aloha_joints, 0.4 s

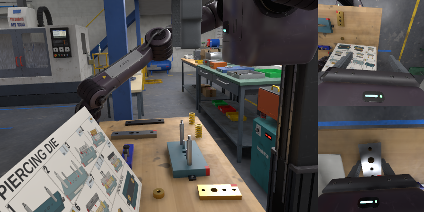R joints 70 -14 -135 19 -54 28 -44, 589 -45 14, 0 0 -100, 7 -100 0, 59. L joints 15 136 -7 123 -71 43 119, 338 410 436, 0 -1 -100, 3 100 -1, 110. Torso joints 922. Base. Camera 388 734 431, -4 -97 -25, -100 5 -4
[0.263, 2.374, -0.129, 2.140, -1.242, 0.745, 2.072, 1.00, 1.216, -0.237, -2.361, 0.328, -0.941, 0.486, -0.774, 0.53, 0.922, 0.000, 0.000, 0.000]

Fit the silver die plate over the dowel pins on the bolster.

[0.258, 2.374, -0.126, 2.137, -1.240, 0.744, 2.073, 1.00, 1.199, -0.263, -2.423, 0.282, -0.925, 0.543, -0.754, 0.42, 0.922, 0.000, 0.000, 0.000]
